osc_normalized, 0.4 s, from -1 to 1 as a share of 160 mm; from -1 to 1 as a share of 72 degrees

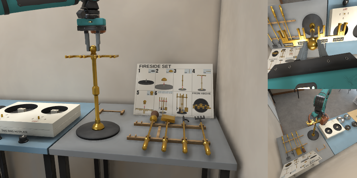R 588 -431 377, 0 0 -100, -23 97 0, 31. Base. Camera -295 -881 425, 93 29 -23, 29 -96 -2

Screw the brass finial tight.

[-0.001, -0.006, -0.001, 0.001, -0.002, -0.661, 0.52, 0.000, 0.000, 0.000]
